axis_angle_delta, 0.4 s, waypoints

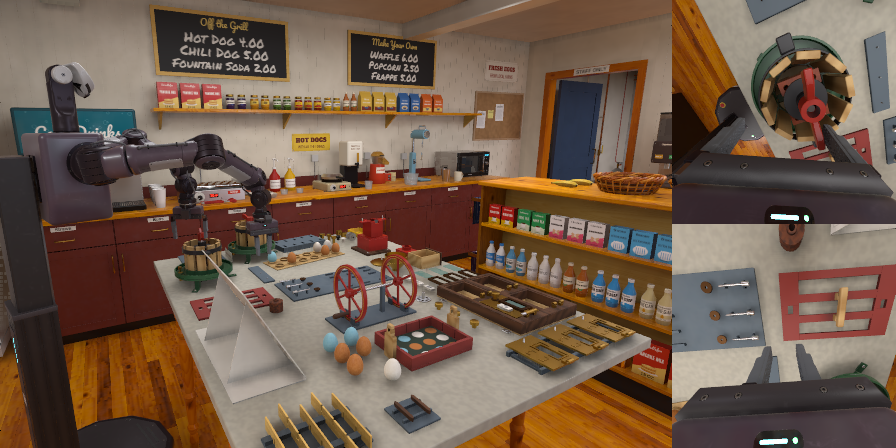R 595 -263 170, 0 0 -100, -97 26 0, 34. L 449 37 208, 0 0 -100, 75 -66 0, 110. Base. Camera -282 -1542 621, 69 69 -22, 71 -71 -1

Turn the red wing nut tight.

right position: 0.0 0.0 0.0
left position: -4.8 3.4 -0.1; rotation: 0.00 0.02 1.00 14.2
base: 0.0 0.0 0.0
